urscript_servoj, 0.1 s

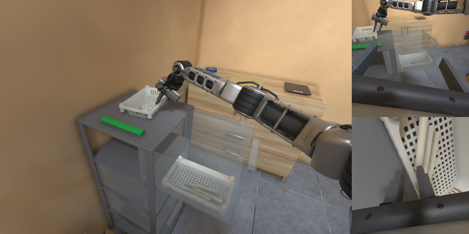R joints 79 49 -59 37 -105 70 -106, 628 -532 253, 49 0 -87, 87 -1 49, 24. L joints 52 24 -23 75 123 -89 103, 489 79 381, -21 -97 -7, -94 22 -25, 110. Torso joints 343. Camera 253 64 619, 37 -76 -52, -89 -46 4
servoj([1.3859, 0.8592, -1.0339, 0.6479, -1.8269, 1.2163, -1.8506]) # right
rq_move(201) # right
servoj([0.9072, 0.4274, -0.3957, 1.3089, 2.1399, -1.5597, 1.8011]) # left
rq_move(0) # left
set_torso([0.343])

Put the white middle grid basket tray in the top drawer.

servoj([1.3980, 0.8135, -1.0371, 0.5674, -1.8302, 1.1999, -1.8863]) # right
servoj([0.9068, 0.4277, -0.3958, 1.3110, 2.1397, -1.5588, 1.8022]) # left
